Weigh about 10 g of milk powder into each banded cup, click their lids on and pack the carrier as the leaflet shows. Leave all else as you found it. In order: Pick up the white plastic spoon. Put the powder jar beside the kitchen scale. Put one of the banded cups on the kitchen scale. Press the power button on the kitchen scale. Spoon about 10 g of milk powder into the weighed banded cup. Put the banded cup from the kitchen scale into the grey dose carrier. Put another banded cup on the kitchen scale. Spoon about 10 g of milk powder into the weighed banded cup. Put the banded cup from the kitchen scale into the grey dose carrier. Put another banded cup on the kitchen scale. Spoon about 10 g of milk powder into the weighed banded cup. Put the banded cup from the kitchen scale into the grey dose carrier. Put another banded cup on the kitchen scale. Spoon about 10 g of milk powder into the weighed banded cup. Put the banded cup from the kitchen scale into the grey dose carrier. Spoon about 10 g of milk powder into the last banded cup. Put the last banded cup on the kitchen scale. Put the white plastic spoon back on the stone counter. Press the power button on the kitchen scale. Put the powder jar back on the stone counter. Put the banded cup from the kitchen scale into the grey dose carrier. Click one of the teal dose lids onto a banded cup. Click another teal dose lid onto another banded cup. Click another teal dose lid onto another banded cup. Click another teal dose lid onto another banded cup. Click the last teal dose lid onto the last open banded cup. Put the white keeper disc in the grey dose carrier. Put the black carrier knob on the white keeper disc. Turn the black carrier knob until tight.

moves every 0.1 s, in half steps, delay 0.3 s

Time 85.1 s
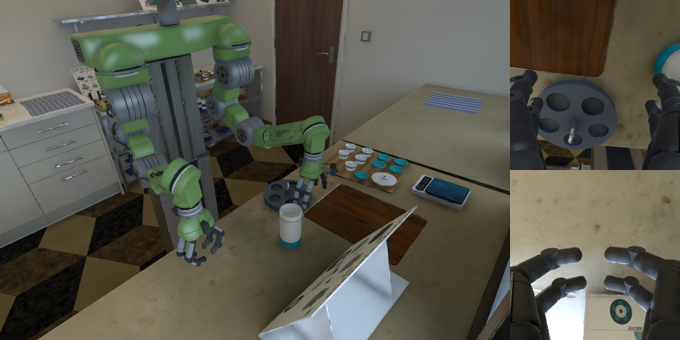C532 R457656394509599496564497576021t518481631i518518631m482518631r482482631e410623455 L541662467500600500438500422126t518574647i518426647m482426647r482574647e488622519

R536502487t500501501
R529502489
R519500494
R509500499
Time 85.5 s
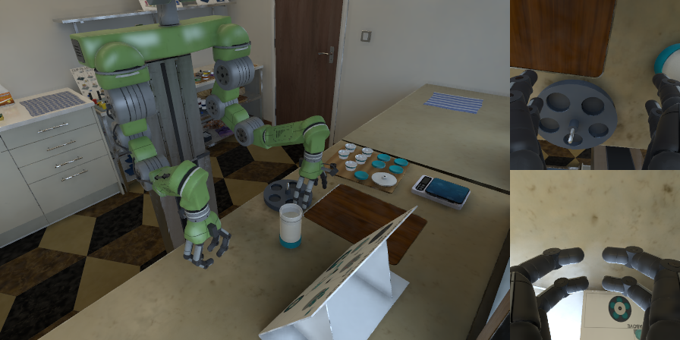C532 R463656391509600496564498576019t518482631i518517630m482517630r482483630e414623450 L541662467500600500438500422126t518574647i518426647m482426647r482574647e488622519

hold
hold
hold
hold
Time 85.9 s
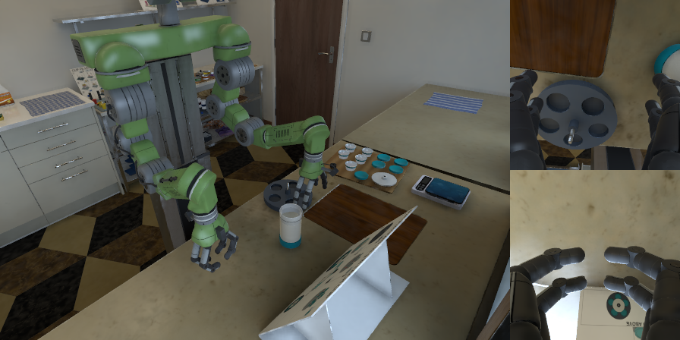C532 R466657390509600496564498576019t518483631i518518631m482518631r482482631e416623449 L541662467500600500438500422126t518574647i518426647m482426647r482574647e488622519

hold
R497498501
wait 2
R499504489500490500500
R501510473499478502500
R504518449499462502500
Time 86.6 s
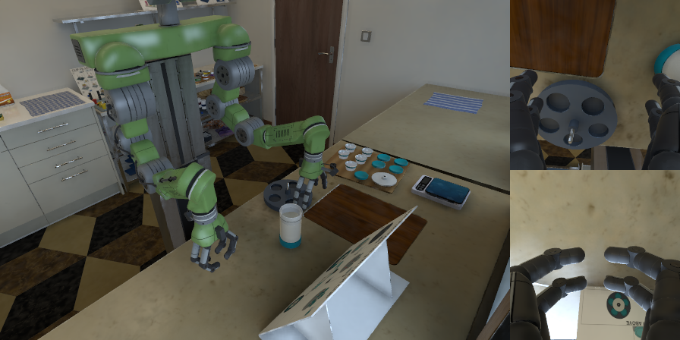C532 R466657390509599496564497576019t518483631i518518631m482518631r482482631e415623449 L541662467500600500438500422126t518574647i518426647m482426647r482574647e488622519

R508526427497448501500
R508528414497438503500
R506530411497434503500
R508530412497434501500
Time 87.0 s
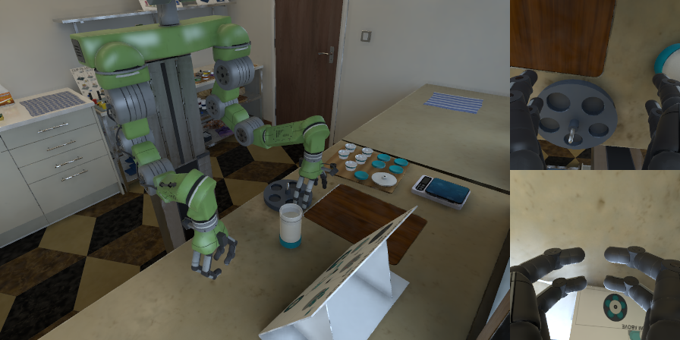C532 R467660382509600498547498588019t518483631i518518631m482518631r482482631e420622441 L541662467500600500438500422126t518574647i518426647m482426647r482574647e488622519

R508530412496434499500
R507530410496434499500
R506530411496434499500
R508528414496436499500
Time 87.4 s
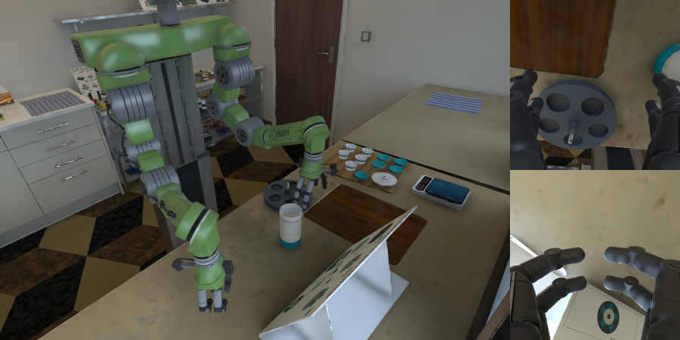C532 R469668360507600502493499600019t518483631i518518631m482518631r482482631e426618425 L541662467500600500438500422126t518574647i518426647m482426647r482574647e488622519

R508526418496442499500
R508518439496456499500
R504510463496472499500
R499504485496486499500
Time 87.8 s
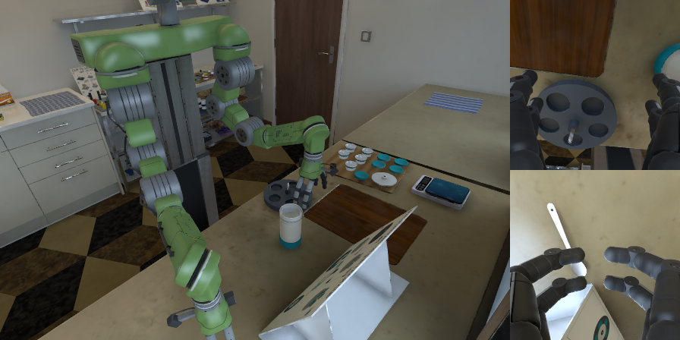C532 R470674343505600505453498588019t518483631i518518631m482518631r482482631e433610407 L541662467500600500438500422126t518574647i518426647m482426647r482574647e488622519

hold
hold
R501498503498500499500
R501502503
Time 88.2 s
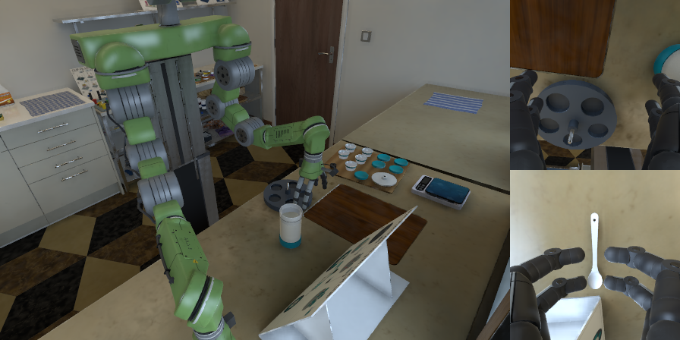C532 R471676336505600505437499578019t518483631i518518631m482518631r482482631e434607402 L541662467500600500438500422126t518574647i518426647m482426647r482574647e488622519

R499512502
R499524502500504500500
R499532502
R499538504498504499500
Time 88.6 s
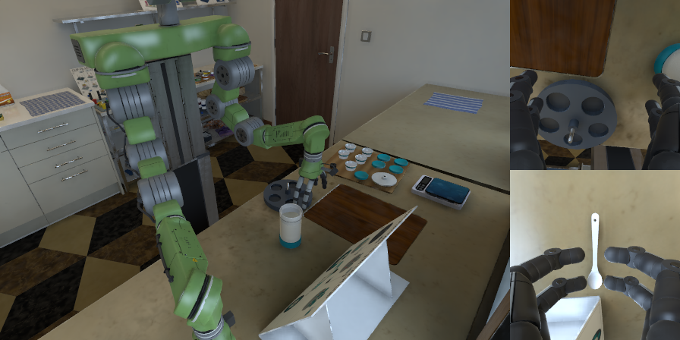C532 R471677336505600504437500578019t518483631i518518631m482518631r482482631e434608403 L541662467500600500438500422126t518574647i518426647m482426647r482574647e488622519

R499534504
R499528504
R499520502
R499518502
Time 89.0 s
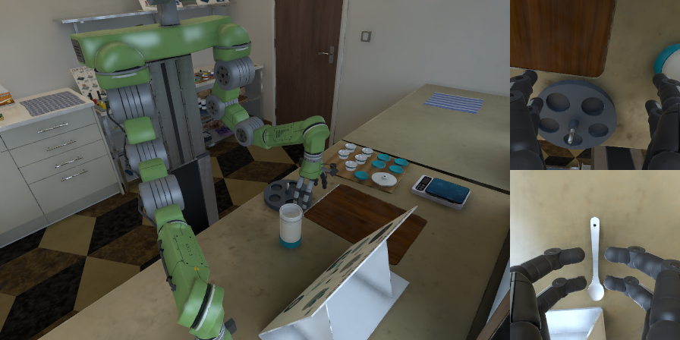C532 R471685336505600504440500580019t518483631i518518631m482518631r482482631e434611402 L541662467500600500438500422126t518574647i518426647m482426647r482574647e488622519

R499510502
hold
Rt500505501i500496501m500495500r500505500
hold
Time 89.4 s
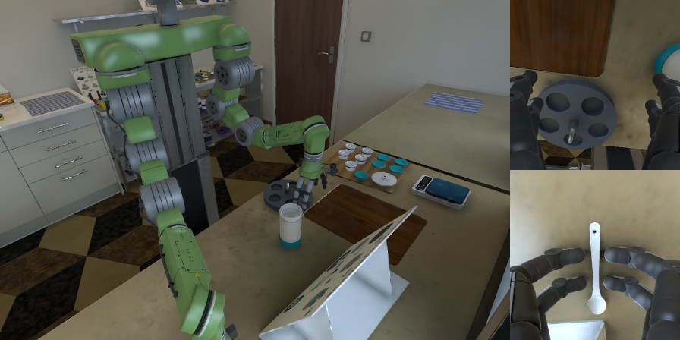C532 R471688336505600503440501580019t518483630i518518630m482518631r482482631e434612402 L541662467500600500438500422126t518574647i518426647m482426647r482574647e488622519

Rm500495500r500505500
Rt500502501i500496501m500495500r500505500
Rt500502501m500495500r500505500
R496508507503502499500i500496501m500495500r500505500
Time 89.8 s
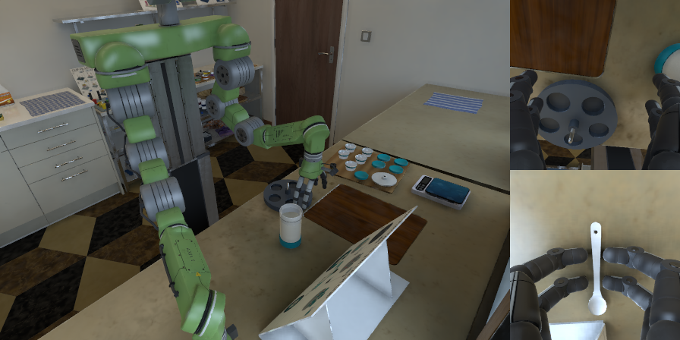C532 R471688335505600503440501580012t518488630i518515629m482514631r482486631e435611402 L541662467500600500438500422126t518574647i518426647m482426647r482574647e488622519

Rt500503501i500496501m500499500r500501500
Ri500496501r500500499
Rt500498501i500500501m500498499r500502499
Rt500500499i500498499m500494497r500506497
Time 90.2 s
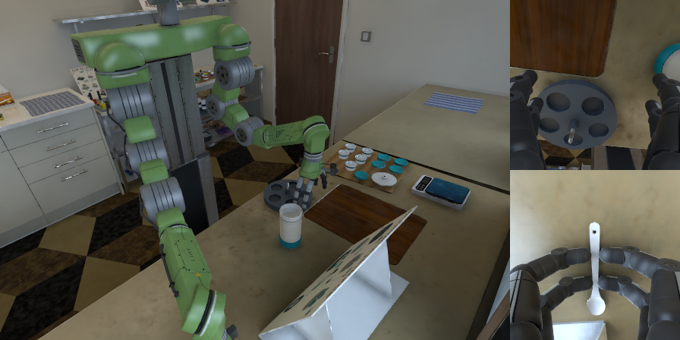C532 R471688336506600503440501580005t518490630i518511630m482510632r482490631e434612402 L541662467500600500438500422126t518574647i518426647m482426647r482574647e488622519

Rt500502498i500495497m500491495r500509495
R499508504i500494498m500491495r500509495
R499504504t500503499i500495498
R499496504i500495499
R499490504
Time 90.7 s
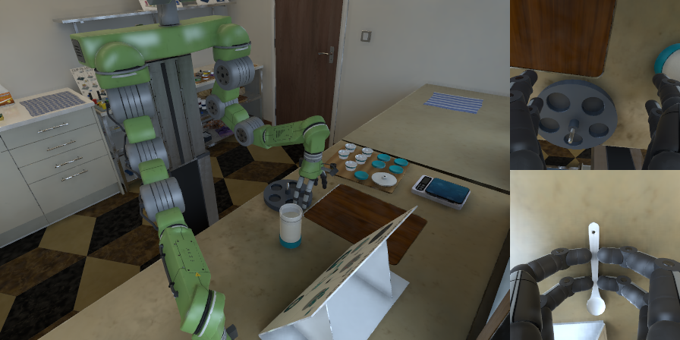C532 R471689336505600503440501580004t518490628i518510628m482509631r482491630e434612402 L541662467500600500438500422126t518574647i518426647m482426647r482574647e488622519

R499484504
R497474503
R497462503
R499456504
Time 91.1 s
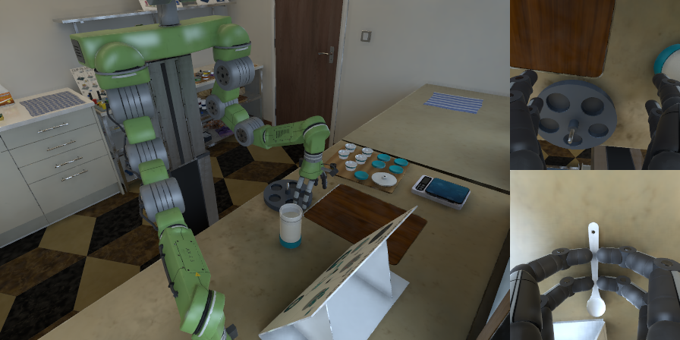C532 R471687336506600504440500580003t518490629i518509629m482509630r482491630e434612402 L541662467500600500438500422126t518574647i518426647m482426647r482574647e488622519

R499462504
R499474502
hold
R499496502
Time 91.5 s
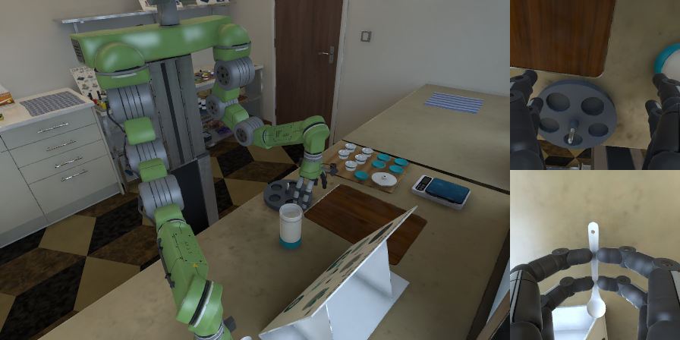C532 R471679336506600503440501580003t518490629i518509629m482509630r482491630e434610403 L541662467500600500438500422126t518574647i518426647m482426647r482574647e488622519

hold
hold
hold
hold
R499498504
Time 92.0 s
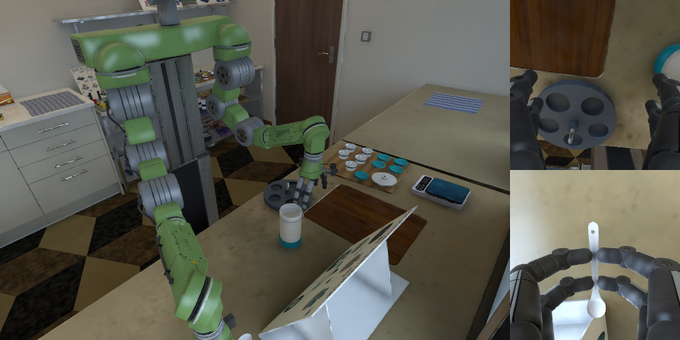C532 R471678336506600504440500580003t518490629i518509629m482509630r482491630e434609403 L541662467500600500438500422126t518574647i518426647m482426647r482574647e488622519

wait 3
R501484511500504500500 L510496514504492495500t500494500i500506500m500506500r500494500
R503468522498510499500 L522494528510482489500t500489500i500511500m500511500r500489500
R508448539498520499500 L539490547519468481500t500489500i500512500m500512500r500488500
R514432553500528500500i500495497r500508497 L552486564528458473500t500491500i500511500m500511500r500489500
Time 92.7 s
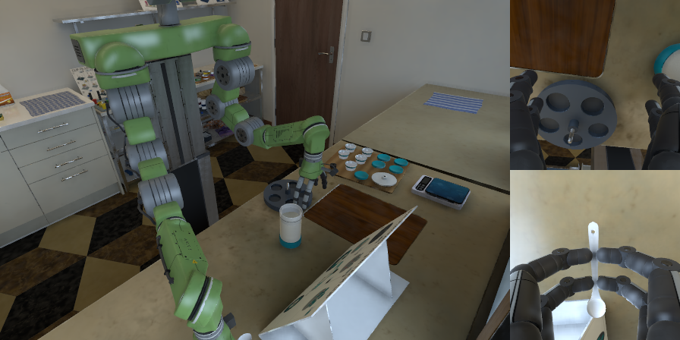C532 R471676337506600503442501582003t518490629i518509629m482509630r482491630e434609404 L543662469503600502441503419125t518570647i518430647m482430647r482570647e488622519

R526424561503532499500 L561482571529452470500t500493500i500511500m500511500r500489500
R535428565503532499500 L560480573530450468500t500495500i500511500m500511500r500489500
R546434564503534499500e514478534 L556474571531452464500t500495500i500511500m500511500r500489500e509498492
R554442565503534499500 L552468570532454462500t500494500i500511500m500511500r500489500
